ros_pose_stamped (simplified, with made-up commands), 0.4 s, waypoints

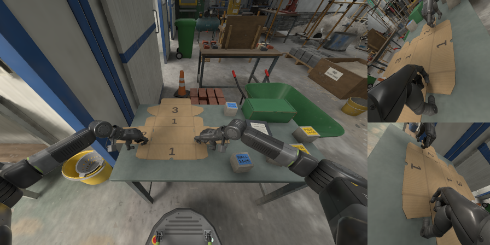R 459 -115 16, 0 0 -100, 50 86 0, 28, tips 16 17 107, 16 77 107, 6 43 75, -10 40 66, -21 39 60. L 460 246 16, 0 0 -100, -50 87 0, 22, tips 16 -17 107, 22 -64 106, 6 -44 74, -10 -40 66, -21 -39 59. Base. Head 0 45. Camera 95 1 600, 68 0 -73, 0 -100 0
right_pose: {position: {x: 0.4592, y: -0.1148, z: 0.0161}, orientation: {x: 0.261, y: 0.965, z: 0.001, w: 0.001}}
right_gripper: {position: 0.0281}
right_thumb: {thumb_x: 0.0160, thumb_y: 0.0170, thumb_z: 0.1066}
right_index: {index_x: 0.0161, index_y: 0.0769, index_z: 0.1073}
right_middle: {middle_x: 0.0058, middle_y: 0.0432, middle_z: 0.0746}
right_ring: {ring_x: -0.0099, ring_y: 0.0402, ring_z: 0.0658}
right_little: {little_x: -0.0213, little_y: 0.0392, little_z: 0.0596}
left_pose: {position: {x: 0.4603, y: 0.2462, z: 0.0164}, orientation: {x: 0.260, y: -0.966, z: 0.001, w: 0.001}}
left_gripper: {position: 0.0218}
left_thumb: {thumb_x: 0.0165, thumb_y: -0.0171, thumb_z: 0.1065}
left_index: {index_x: 0.0216, index_y: -0.0642, index_z: 0.1057}
left_middle: {middle_x: 0.0061, middle_y: -0.0435, middle_z: 0.0741}
left_ring: {ring_x: -0.0098, ring_y: -0.0402, ring_z: 0.0658}
left_little: {little_x: -0.0210, little_y: -0.0388, little_z: 0.0594}
base: {forward: 0.0000, left: 0.0000, turn_left: 0.000}
head: {pan: 0.000, tilt: 0.777}

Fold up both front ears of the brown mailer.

right_pose: {position: {x: 0.4591, y: -0.1148, z: 0.0163}, orientation: {x: 0.261, y: 0.965, z: 0.001, w: 0.001}}
right_gripper: {position: 0.0283}
right_thumb: {thumb_x: 0.0159, thumb_y: 0.0169, thumb_z: 0.1065}
right_index: {index_x: 0.0159, index_y: 0.0769, index_z: 0.1073}
right_middle: {middle_x: 0.0058, middle_y: 0.0432, middle_z: 0.0747}
right_ring: {ring_x: -0.0100, ring_y: 0.0410, ring_z: 0.0659}
right_little: {little_x: -0.0207, little_y: 0.0390, little_z: 0.0591}
left_pose: {position: {x: 0.4602, y: 0.2461, z: 0.0166}, orientation: {x: 0.260, y: -0.966, z: 0.001, w: 0.002}}
left_gripper: {position: 0.0156}
left_thumb: {thumb_x: 0.0164, thumb_y: -0.0167, thumb_z: 0.1063}
left_index: {index_x: 0.0217, index_y: -0.0512, index_z: 0.0959}
left_middle: {middle_x: 0.0061, middle_y: -0.0435, middle_z: 0.0747}
left_ring: {ring_x: -0.0095, ring_y: -0.0402, ring_z: 0.0658}
left_little: {little_x: -0.0207, little_y: -0.0388, little_z: 0.0595}
